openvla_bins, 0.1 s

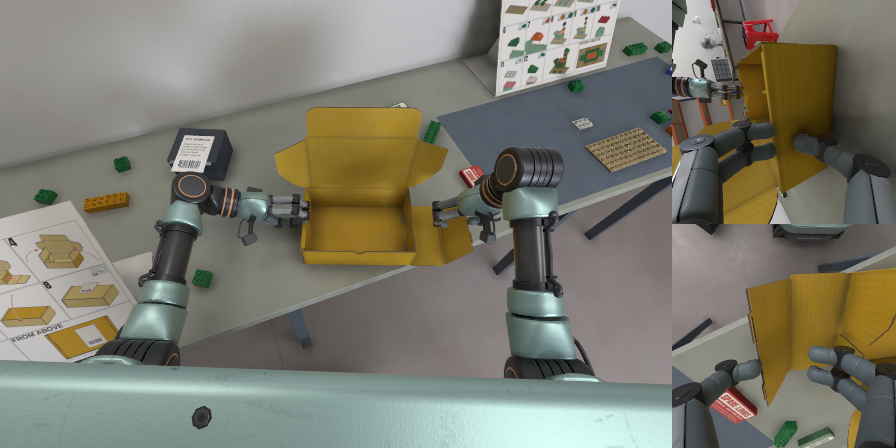R 260 -5 722, -13 33 94, -99 -6 -11, 44, tips 0 -30 127, 12 31 130, -12 31 131. L -66 -13 724, 90 18 40, -44 33 84, 17, tips 0 18 130, 12 -16 131, -12 -15 131. Base. Head 2 60. Camera 683, 0 -50 -87

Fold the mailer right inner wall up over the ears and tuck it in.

121 126 126 128 128 128 75 128 128 128 128 128 128 128 128 128 128 128 128 128 128 128 4 128 127 127 128 128 128 128 128 128 128 128 128 128 128
